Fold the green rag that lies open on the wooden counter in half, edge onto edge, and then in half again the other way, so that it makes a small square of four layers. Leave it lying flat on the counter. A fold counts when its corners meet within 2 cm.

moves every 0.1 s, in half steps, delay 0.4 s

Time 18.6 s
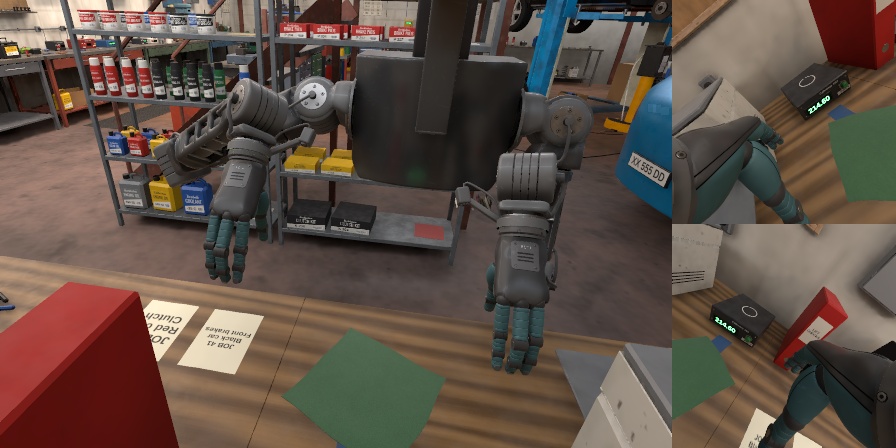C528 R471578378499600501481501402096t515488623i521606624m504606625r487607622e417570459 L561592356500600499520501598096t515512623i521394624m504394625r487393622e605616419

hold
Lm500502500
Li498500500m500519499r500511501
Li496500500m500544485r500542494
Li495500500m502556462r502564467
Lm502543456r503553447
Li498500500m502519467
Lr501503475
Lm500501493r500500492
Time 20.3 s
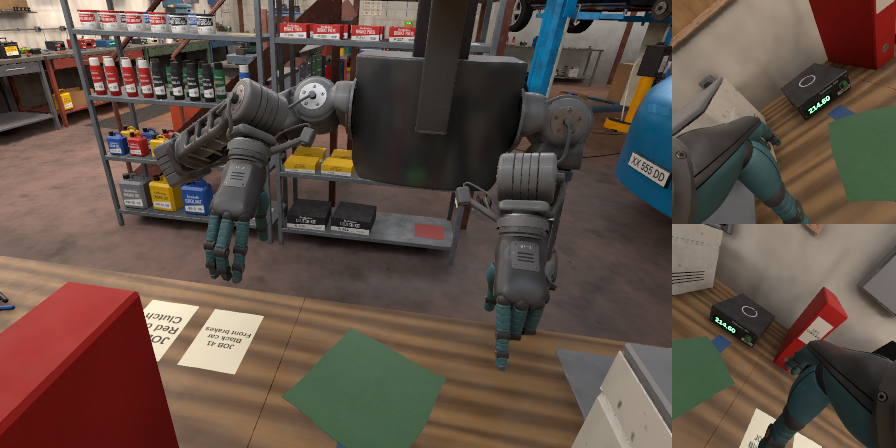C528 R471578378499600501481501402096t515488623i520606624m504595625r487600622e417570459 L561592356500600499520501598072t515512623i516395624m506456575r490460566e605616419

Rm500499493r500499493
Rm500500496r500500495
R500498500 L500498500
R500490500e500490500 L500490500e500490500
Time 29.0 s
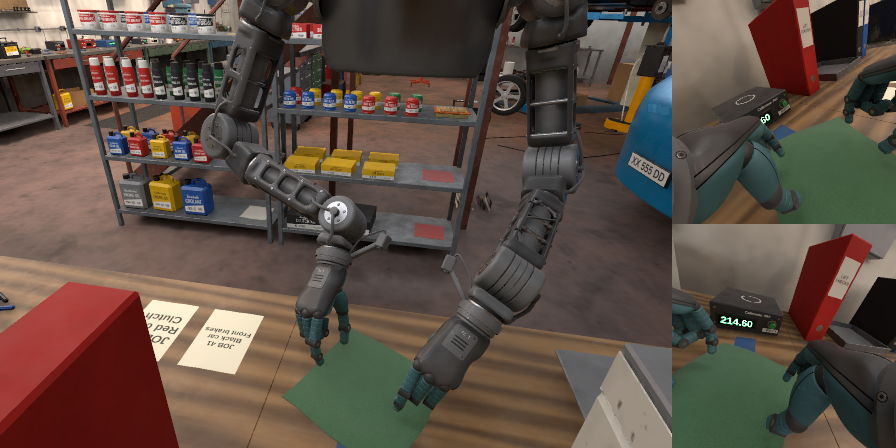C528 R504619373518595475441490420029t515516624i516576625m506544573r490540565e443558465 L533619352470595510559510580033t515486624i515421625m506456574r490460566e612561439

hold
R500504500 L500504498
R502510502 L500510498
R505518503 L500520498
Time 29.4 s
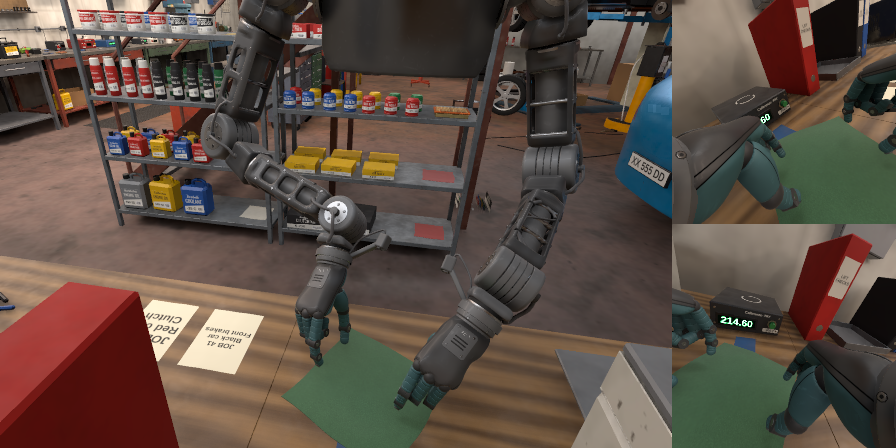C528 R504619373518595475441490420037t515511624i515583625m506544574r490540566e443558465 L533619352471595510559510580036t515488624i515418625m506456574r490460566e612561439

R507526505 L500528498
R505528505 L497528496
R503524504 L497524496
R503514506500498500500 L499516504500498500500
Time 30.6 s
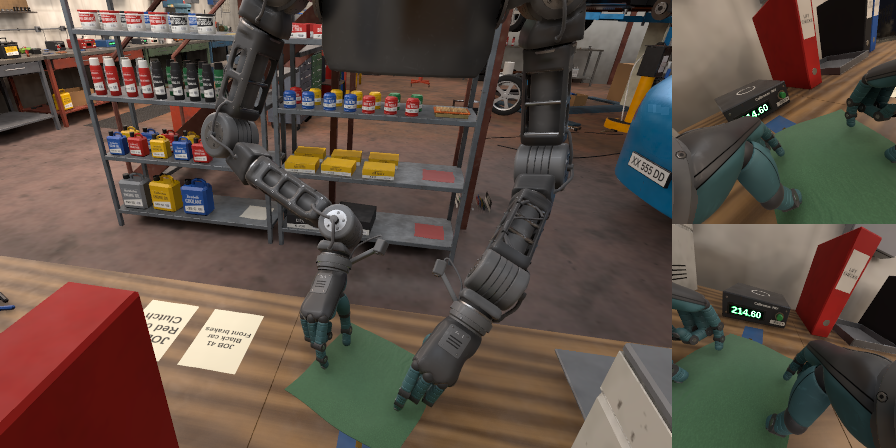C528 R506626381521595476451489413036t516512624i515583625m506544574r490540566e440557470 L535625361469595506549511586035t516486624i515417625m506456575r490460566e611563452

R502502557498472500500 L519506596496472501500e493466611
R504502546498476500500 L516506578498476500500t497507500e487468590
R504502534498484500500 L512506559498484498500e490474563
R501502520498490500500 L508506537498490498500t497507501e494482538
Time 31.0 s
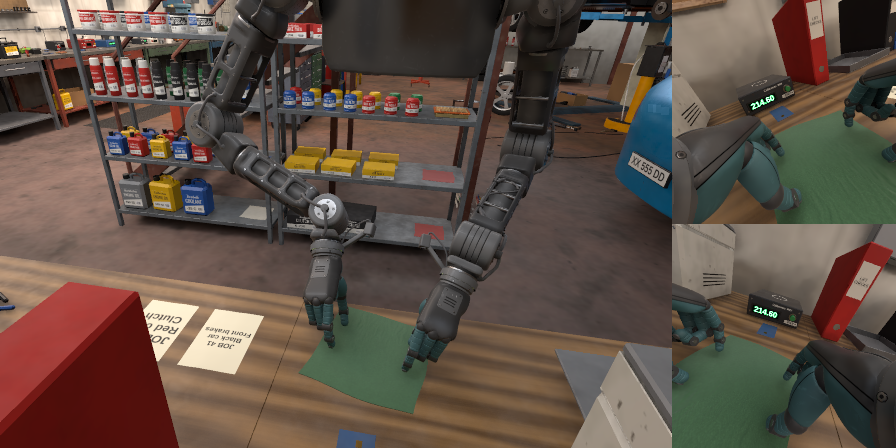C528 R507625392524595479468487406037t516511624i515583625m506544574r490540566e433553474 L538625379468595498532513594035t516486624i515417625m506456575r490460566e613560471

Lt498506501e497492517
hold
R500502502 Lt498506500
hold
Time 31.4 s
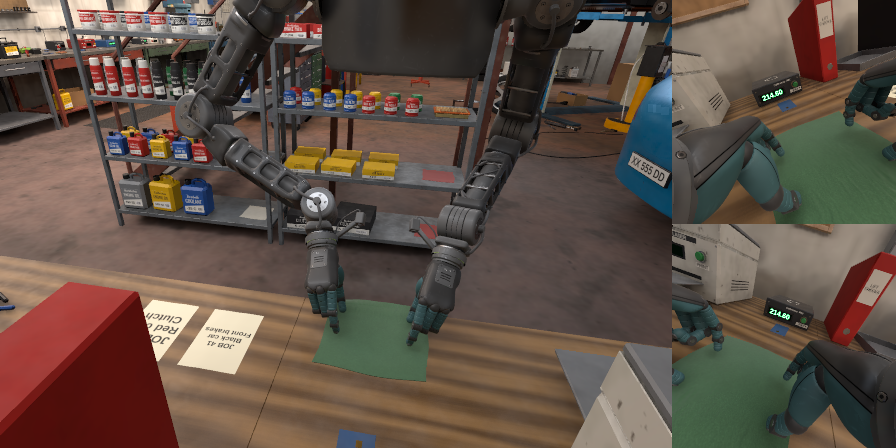C528 R508625400527594481483485403037t515511624i515583625m506544574r490540566e426549477 L541625393468594491517515597037t515489624i515417625m506456575r490460566e611554490

Rt499498500
hold
hold
R500494502498500500500t499497500 L501498506496500501500
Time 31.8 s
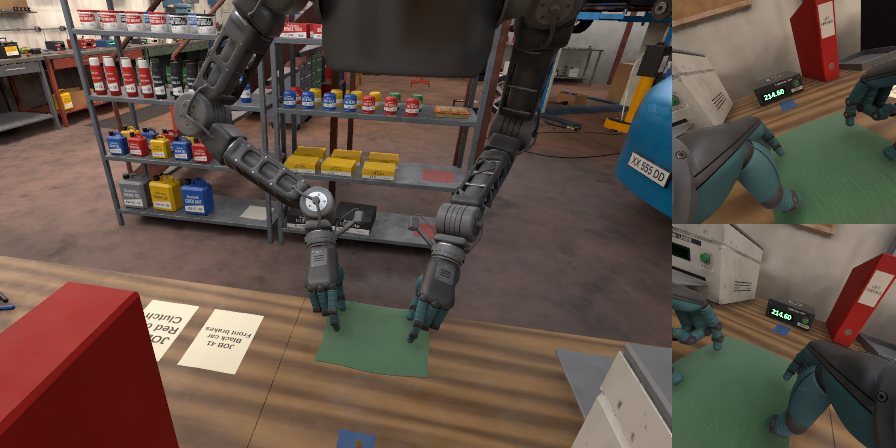C528 R508625401527594481484485402037t515511624i515583625m506544574r490540566e426548477 L541625393468594491517515598038t515490625i515417625m506456575r490460566e611553491

R500484502494500501500 L501486508494500501500t498504499e508494511
R501478504490500502500t499499500 L501476508490500502500e511490514
R501478506486500502500t501501500i500499500 L503474506486500502500t501498499i500501500e506486521
R500482524478500504500t501507500i500494500r500500499 L508480521478500504500t501495500e488472549
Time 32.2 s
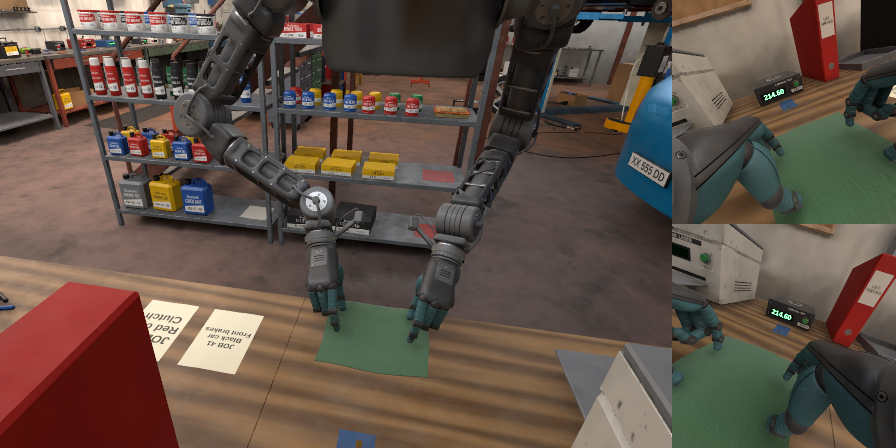C528 R508625401527594481484485402037t515511624i515583625m506544574r490540566e426548477 L541625393468594491517515598039t515490625i515417625m506456575r490460566e611553491

R500490549473502507500t501504500i500498500r500500501 L513488542470500505500t502491500i501509500m500500499r500500499
R502496573465500508500t501510500i501491500m500500499r500500499 L520494568465500506500t501495500i500502500
R506498582461500507500t500501500i500501500m500500501r500500501e513498551 L524498579461500507500t501490500i501509500
R504500584457500507500e515500542 L522500581459500507500t500499500i500498500e423434572
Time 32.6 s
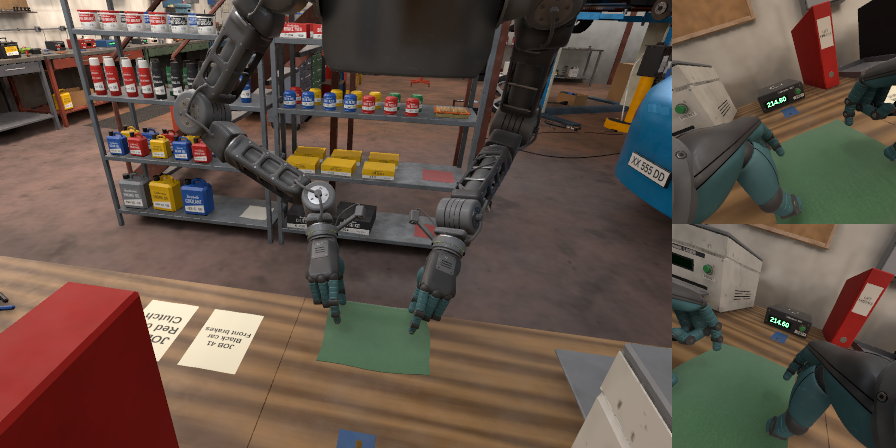C528 R508621401526593474484478404039t514509624i515582625m506544574r490540566e425548479 L541621394467593484517522596041t514493624i515417625m506456575r490460566e613552493

R505502576457500507500i499503500m500500501e522506531 L519502574457500507500t500501500i500499500m500500501r500500501e452458541
R508510557459498507500 L519508552459500507500t500503500e480488512
R507520539463500506500t500501500i500499500 L512520536461500507500t500501500e494514487
R504540526463500506500t500501500 L504538524463500508500e506540462
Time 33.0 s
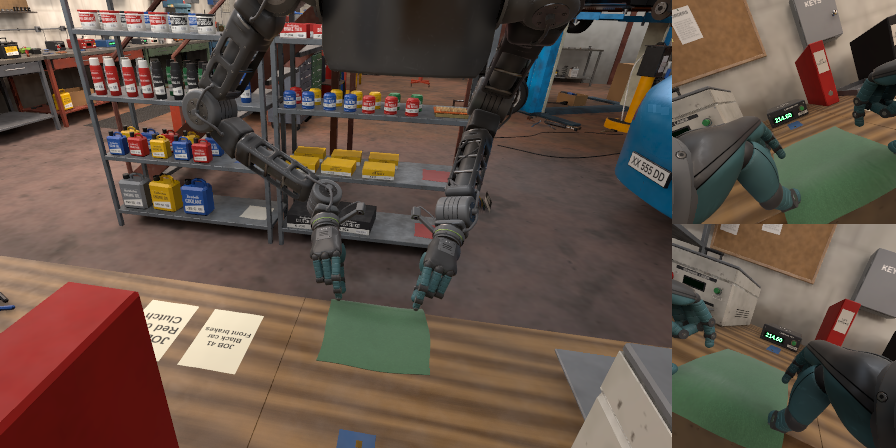C528 R508619415522585452485454412029t515516624i516577625m506544574r490540566e427547489 L545619407463585462515546588029t515484624i515424625m506456574r490460566e602540510

R503556520465500506500t500502500i500499500 L503554520465500506500t500498500i500501500e514558443
R504558513473500507500t500501500 L504556513472500505500t500499500e516558438
R501544508481500505500 L503544508480500503500e515546445
R499526506 L501526504490500502500e508528466
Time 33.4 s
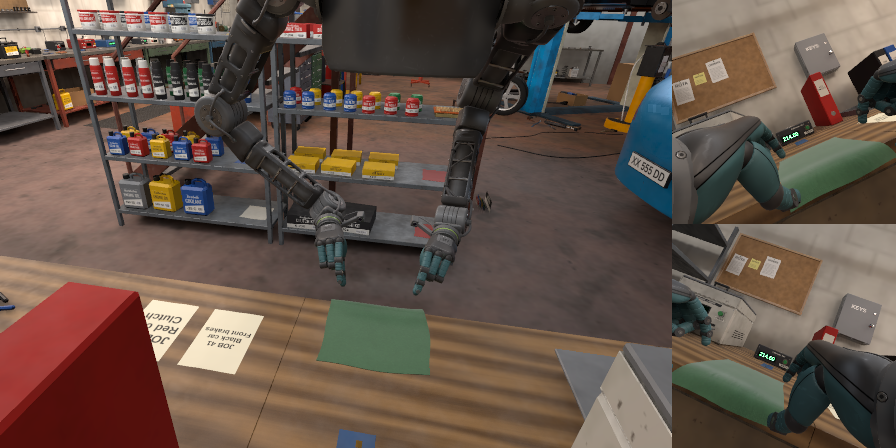C528 R509623426518567428488429431031t515515624i515579625m506544575r490540566e435551493 L548622417459567438512571569032t515486624i515421625m506456575r490460566e596538513

L498512502496500501500
R500502500500500500500 L498502502
hold
hold
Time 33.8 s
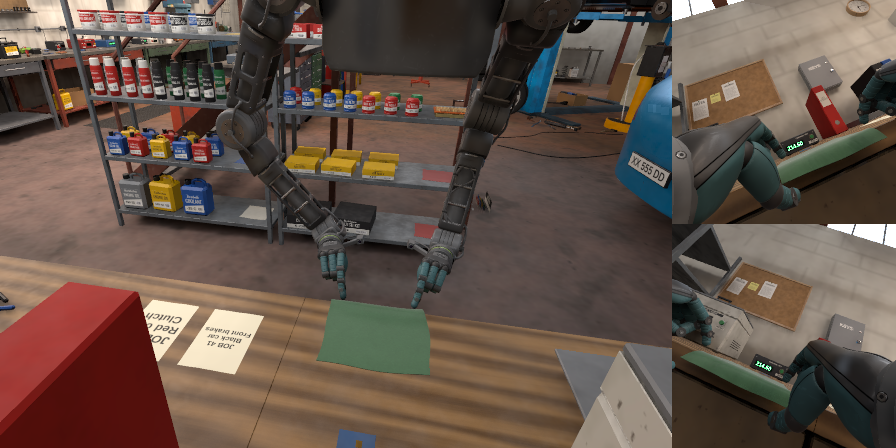C528 R510631427516556418490419443030t515516624i515578625m506544575r490540566e446557491 L549631418458556428510581558031t515485624i515422625m506456575r490460566e598548502

R500500500
R497500492t500498500i500501500 L497500492t500501500i500498500
R494502479 L494502477e512510486
R490502463t500497500i500503500 L491502461t500502500i500497500e520516474
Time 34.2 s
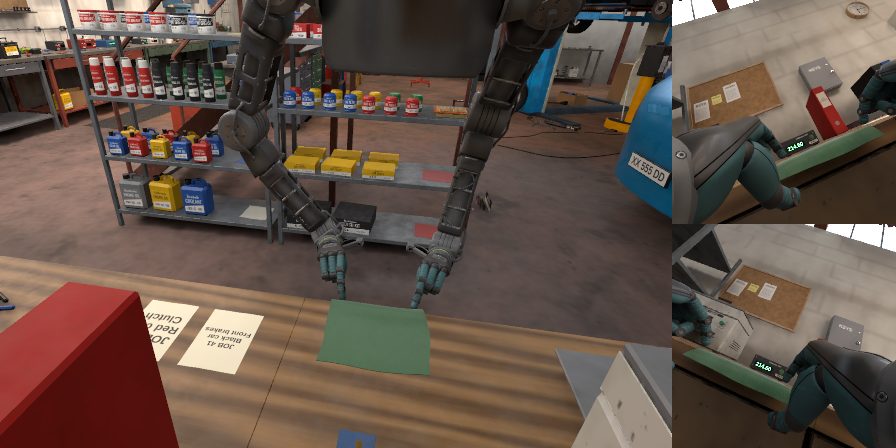C528 R510631427516555418490419443030t515516624i515578625m506544575r490540566e446557491 L549631419458556428510581557031t515485624i515422625m506456575r490460566e598548502

R490504453 L490502453e521520468
R490500455t500501500i500499500 L491500457t500500501i500501500e515516471
R492498465t500501500i500498500 L492498467t500499500e513512480
R495488481t500503500r500500499 L497490480t500497500i500502500e517504493
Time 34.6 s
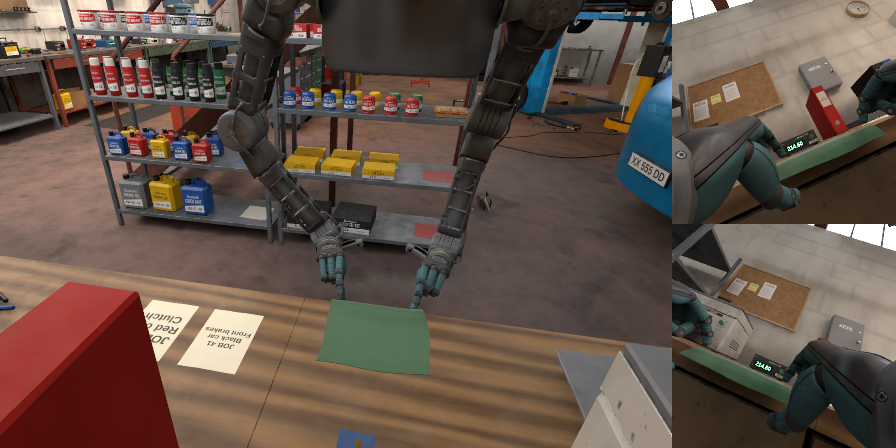C528 R509632424516555418490419443032t515514624i515579625m506544575r490540566e445558489 L547631415458556428510581557032t515486624i515420625m506456575r490460566e600550499

R499478496t500507500i500494500m500500498r500500498 L499478496t500493499i500506499m500500498r500500498e525494506
R501468504t500505500i500495500m500500499r500500499 L501468504t500495500i500505500m500500499r500500499e533488513
R501466506t500504500i500495500 L501464506t500496500i500504500e535486514
R501470506t500504500i500495500m500500501r500500501 L501470506t500497500i500503500e530488511
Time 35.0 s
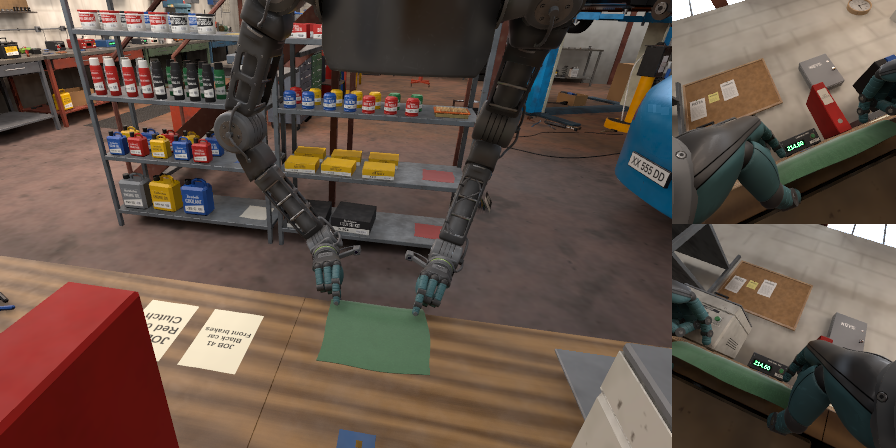C528 R507631417516555418490419443032t515514624i515579625m506544575r490540566e445558486 L546631408458556428510581557032t515486624i515421625m506456575r490460566e602552495

R501478506 L501478506i500503500m500500501r500500501e523492506
R501486506t500504500i500495500 L501486506t500497500i500504500e518494501
R501492506t500504500i500496500 L501492504t500497500e516498499
R503496506t500504500i500495500 L501496504t500497500i500503500e510498498
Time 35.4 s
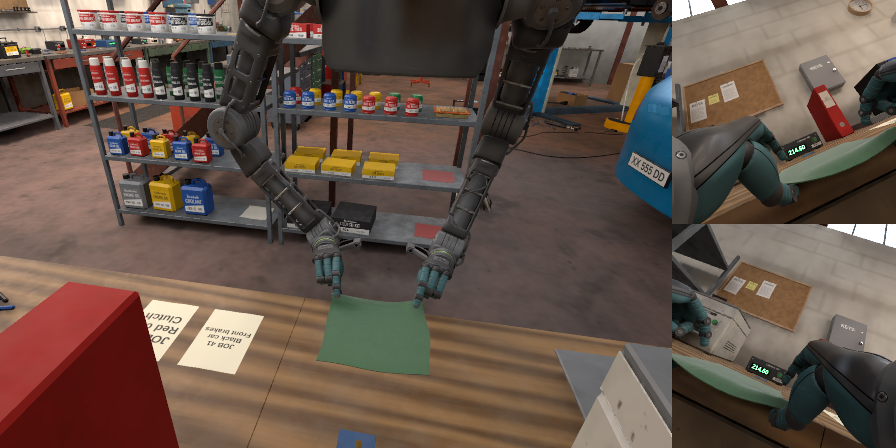C528 R507625417516556419490419443024t515519624i515574625m506544573r490540565e441556488 L546625408458556429510581558024t515480624i515426625m506456573r490460565e608550497

R501500506t500504500i500495500 L501500506t500497500i500504500
R501502504t500504500i500495500 L501502506t499500500i499500500
R501504504t500504500i500495500 L501504504t500495499i500504499m500500499r500500499
R501504504t500504500i500494500 L501504504t500491500i500509500m500500501r501500500
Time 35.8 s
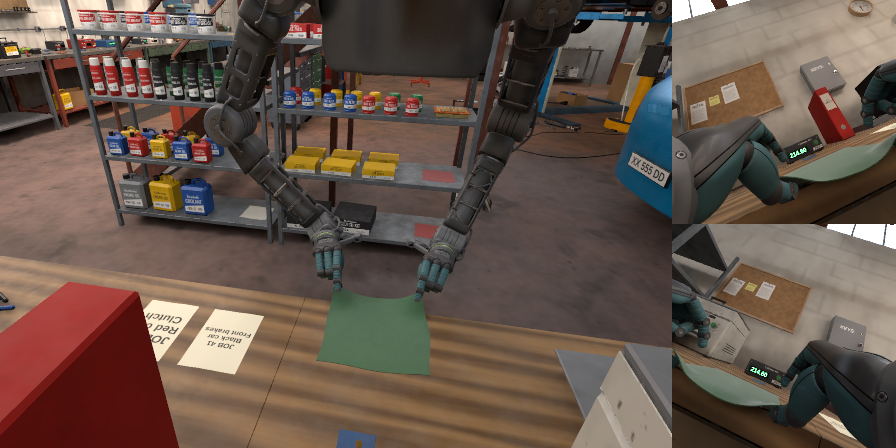C528 R507623418516556418490419443017t515524624i515569626m506543574r490540566e438554489 L546622409458556428510581558019t515477624i516430625m506456574r490460566e612549498

R501506506t500504500 L501506504t500498500i500502500m500500499r500500499
R501506504t499504500i500495500 L501506504t500495499i500505499m500500498r500500498
R501506504t499505500 L501504504t500498500i500504500m500500501r499500500
R500504502t500505500i501494500 L501504504i500502501m500500501r500500501
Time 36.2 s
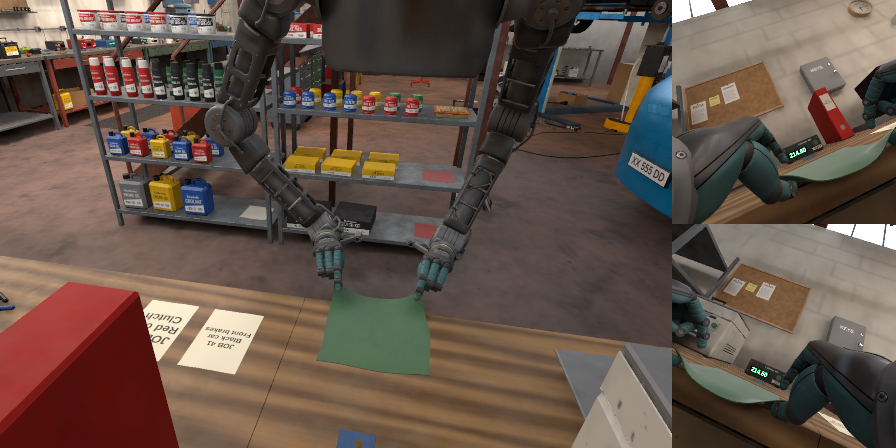C528 R507623419516556418490419443010t515529624i516563626m506544574r490540566e439554489 L546623410458556428510581557015t515474624i515432625m506456574r490460566e613549498

R500504502t500505500i501494500 Lt500499501i500501501
R500502502t500505500i501494500 L500502500t500498500i501504500
Rt500505500i501493499 L500502500t500497500i501505500
Rt500505500i501494498 Lt499496500i500505500
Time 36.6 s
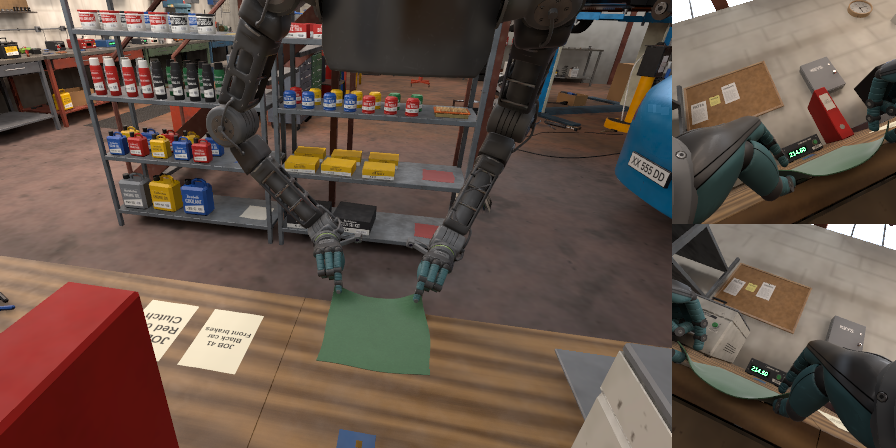C528 R508624420516556418490419443002t515534625i516558626m506544574r490540566e440555489 L547624411458556428510581557006t515468624i516439625m506457574r490460565e613549498

Rt500507499i501494498 Lt500497500i500505500
Ri500498499 Lt500497500i500505500
Rt501508497i501493498m500500499r500500499 Lt500496500i501505499
Rt501512496i502488496m500500497r500500497 Li501505499
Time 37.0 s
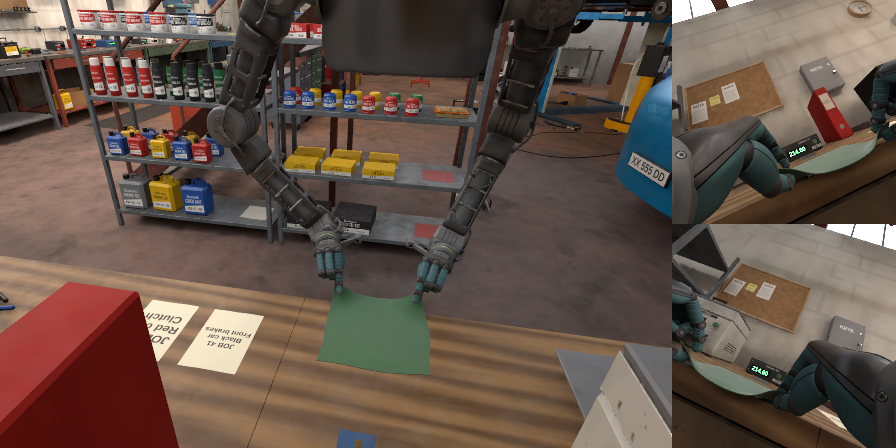C528 R508625420516556418490419443000t515537625i517553626m506544574r490540566e440555489 L547624412458556428510581557002t515466624i516443626m506456574r490460566e612549497

Rt502514495i503485495 Lt500496500i501505499e488498510
Ri502486495m500500497r500500497 Lt500495500e473494519
Rm500500497r500500497 Le463492523
Ri501487495m500500497 Lt500493500i501505499e461492519
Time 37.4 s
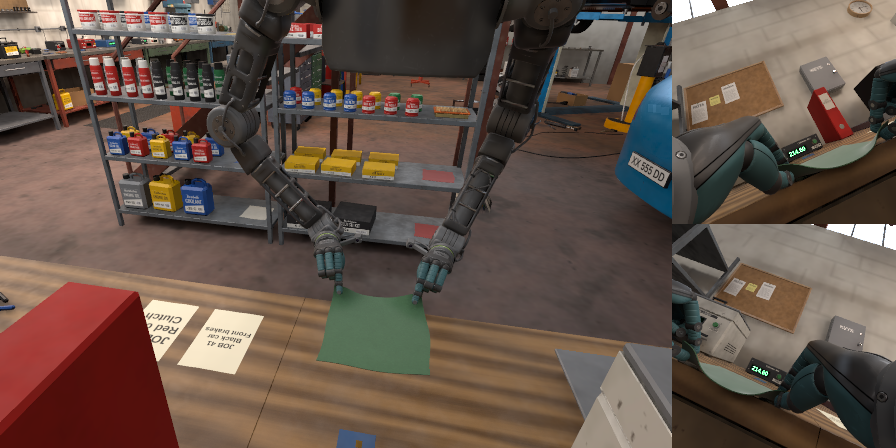C528 R508625420516556418490419443000t515539625i517553626m506544573r490540565e440555489 L547624412458556428510581557000t515462624i517447626m506456574r490460566e612549497

R500498498506500499500t501515495m500500497r500500497 L502498498504500499500t500495499i500503499
R499494496512500498500m500500497r500501497 L499494496512500498500t500491497i501508497m500500499r500500499
R499490492524500496500m500500497 L501490492524500496500t501487495i502513495m500500497r500500497
R498484488534500494500m500500497r500501497 L498486490535498494500t501485495i502515495
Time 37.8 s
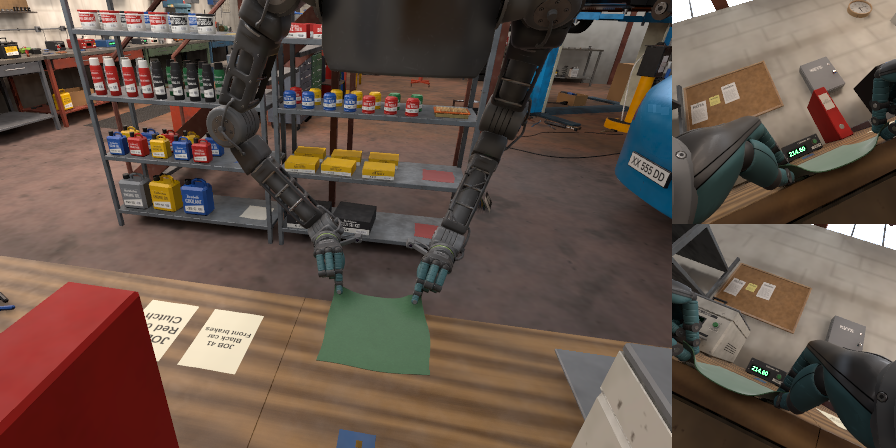C528 R508625420516556418490419443000t515538625i517551626m506544569r490540561e440555489 L547624412458556428510581557000t515461626i517448626m506456574r490460566e606548501

R495480485541500493500m500500497r500501498 L498482486541498493500t501486495m500500497r500500497
R495478483545498492500 L495480483545498492500m500500497r500500497
R497476480545498492500m500501498r500501499 L497478480545498492500m500500497
R498474478543498493500r500501499 L498476478545500492500m500500497r500500497
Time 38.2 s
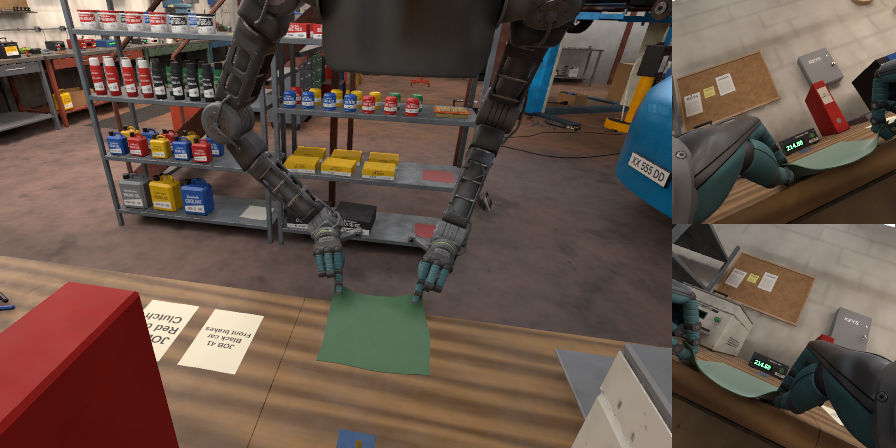C528 R507623419517567428488428431000t515539625i517552626m506544566r490541558e434552491 L547623410460567437512572569000t515459625i517448626m506456572r490460564e606544506

R498472474543500493500 L498476476543500493500m500500497r500500497
R497470468545500490500e467480473 L497474472544500494500m500500497e473504499
R494472463547500492500e468484457 L495474468548498494500m500500497r500499497e480520481
R493476459549498492500e472486444 L496478462549498492500m500500497e495540458
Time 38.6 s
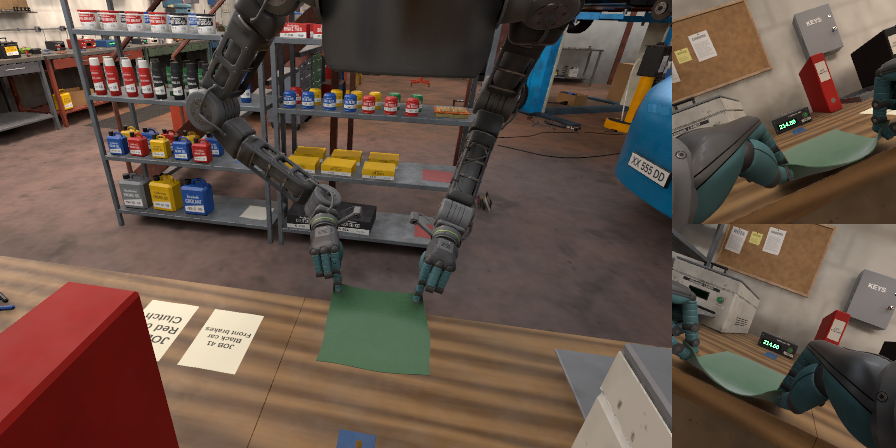C528 R507619416522585452486454412000t515539625i516552626m506545563r490543556e426546492 L546620408464585461514546588000t515459625i516448626m506456569r490460561e604539512

R494482456551498491500e478490433 L496484456553498491500e510560431
R494486452553500491500e484492420 L496490454555500490500m500499498r500499499e521572401
R493490446555500490500 L495492450555500490500r500498499e529578373
R492494443559500490500 L495496446557498492500e532574346
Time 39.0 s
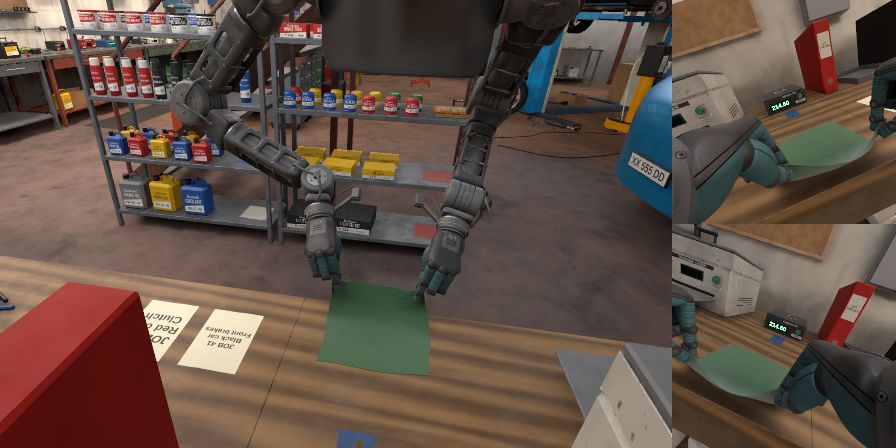C528 R506614410527594481485484402000t515540625i516553626m506545563r490543556e420543485 L546615402468594490515516598000t515458625i516448626m506456565r490459557e601543508

R491502439563498491500 L494504442561498491500e528564323
R492510432563498491500 L495512436563500491500e520544310
R492518432559500490500 L495520434559500490500e511522317
R494520444547500492500 L497522446547500492500e503504351
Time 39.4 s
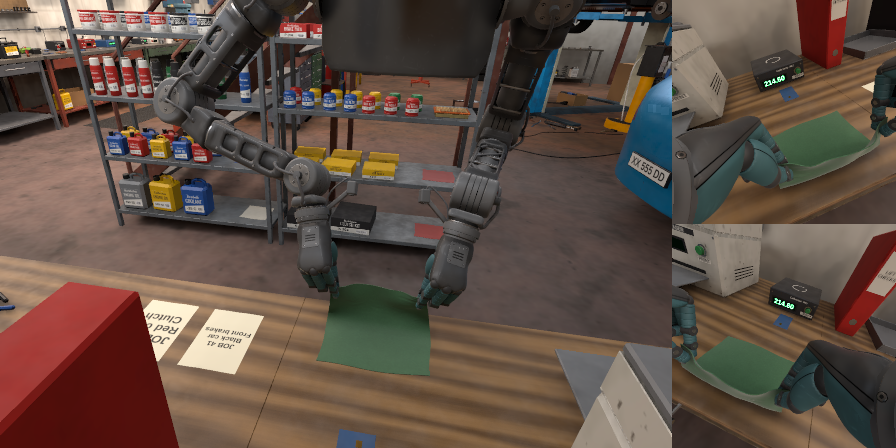C528 R504613402532593517486522404000t515541624i516554626m506545563r490543556e418542468 L544613394473593525514478597000t515458624i516448626m506455563r490457556e606557485

R497518462534500494500 L497520462534500496500e498496397
R499512484518500497500 L499512484518500499500e499496447
R499506496
L498502502
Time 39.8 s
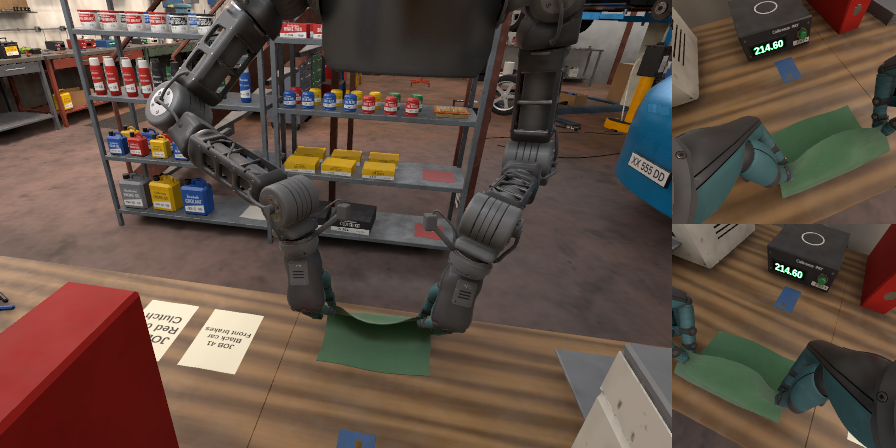C528 R503615391536580549489555418000t515541624i516554626m506545563r490543556e422542453 L543615384478580556511445583000t515458624i516448626m506455563r490457556e609563457

hold
hold
hold
R498510486504502499500 L498508486504502499500e501496473
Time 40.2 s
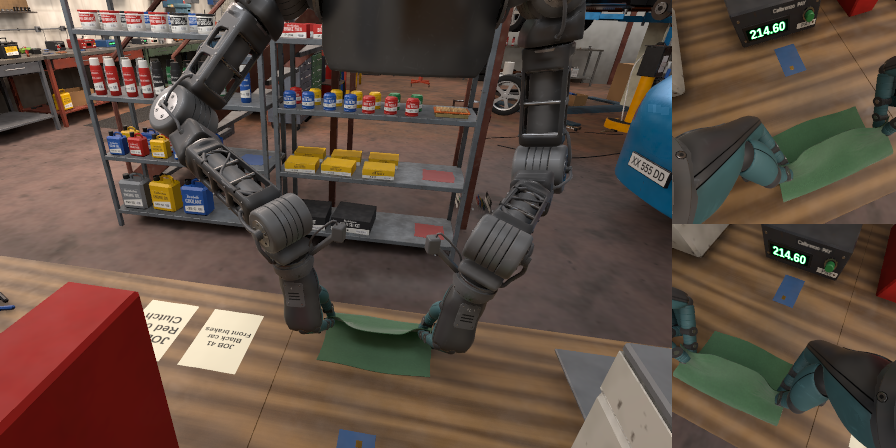C528 R503616388537573557490565424000t515541624i516554626m506545563r490543556e427543445 L543617381479573565510435576000t515458624i516448626m506455563r490457556e608562443

R497518472508504499500 L497516470508504499500e503492447
R497526462508504499500 L499524458508504499500e496490442
R500528467506502499500 L500526465506502499500
R499530482 L499528480
